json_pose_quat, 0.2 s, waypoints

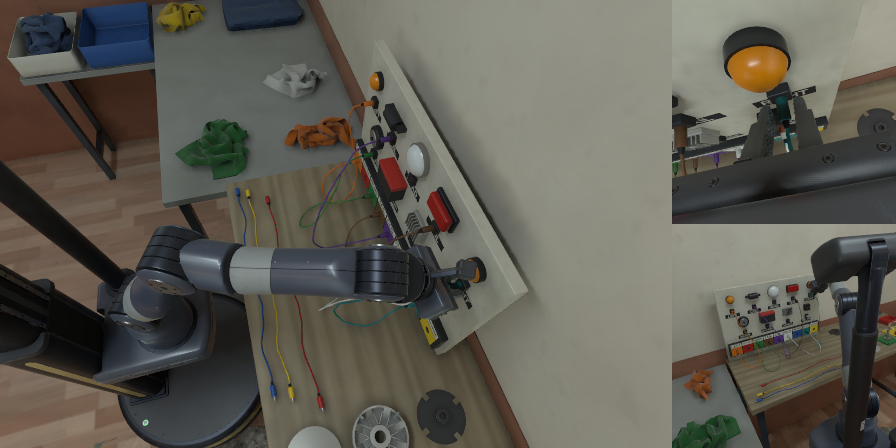R 686 -219 308, 72 2 -70, 1 -100 -1, 23. Base. Camera 394 -395 925, 17 49 -86, 96 -27 4
{"arm": {"position": [0.686, -0.219, 0.308], "rotation": [0.007, -0.922, -0.003, -0.388], "gripper": 0.023}, "base": [0.000, 0.000, 0.000]}

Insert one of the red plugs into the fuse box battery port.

{"arm": {"position": [0.669, -0.219, 0.316], "rotation": [0.008, -0.922, -0.003, -0.388]}}
